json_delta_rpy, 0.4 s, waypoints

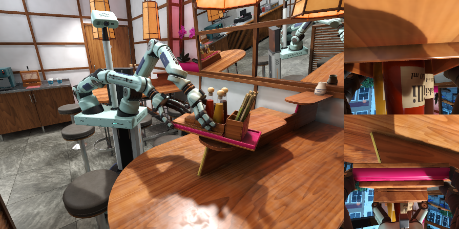R 434 657 1145, 25 78 -57, -93 36 7, 138, tips 0 -81 177, 15 81 179, -15 79 179. L 508 845 1178, 28 69 -66, -93 36 0, 119, tips 0 72 177, 15 -69 178, -15 -69 178. Camera 1273 818 1483, -91 -22 -35, -22 97 -2

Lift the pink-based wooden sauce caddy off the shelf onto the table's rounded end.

{"right": {"position": {"x": -2.0, "y": -7.2, "z": 33.6}, "rotation": {"roll": 0.1, "pitch": -0.4, "yaw": 0.1}, "grip": 0.81, "thumb": {"thumb_x": 0.0, "thumb_y": 32.1, "thumb_z": 3.2}, "index": {"index_x": 0.0, "index_y": -25.0, "index_z": 4.1}, "middle": {"middle_x": 0.0, "middle_y": -23.0, "middle_z": 3.2}}, "left": {"position": {"x": -2.5, "y": -9.0, "z": 42.3}, "rotation": {"roll": 0.6, "pitch": 0.1, "yaw": 0.2}, "grip": 0.68, "thumb": {"thumb_x": 0.0, "thumb_y": -31.3, "thumb_z": 0.1}, "index": {"index_x": 0.0, "index_y": 27.7, "index_z": 0.1}, "middle": {"middle_x": 0.0, "middle_y": 27.9, "middle_z": 0.0}}}
